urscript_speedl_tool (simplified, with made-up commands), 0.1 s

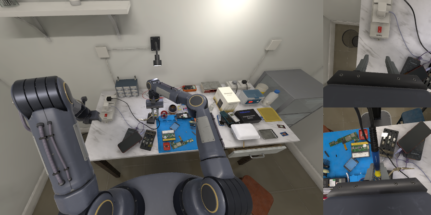R -42 688 495, 3 91 -41, -100 0 -8, 16. L -429 659 444, -7 94 33, 99 4 11, 50. Base. Head -6 50. Camera 827, 0 77 64, 100 0 0

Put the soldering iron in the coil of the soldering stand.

right: speedl(in_tool([-0.035, 0.001, 0.017, 0.00, 0.00, 0.00]), a=5)
right: rq_move(255)
left: speedl(in_tool([0.000, 0.000, 0.000, 0.00, 0.00, 0.00]), a=5)
left: rq_move(140)
set_base([0.000, 0.000, 0.00])
set_head([0.00, 0.00])
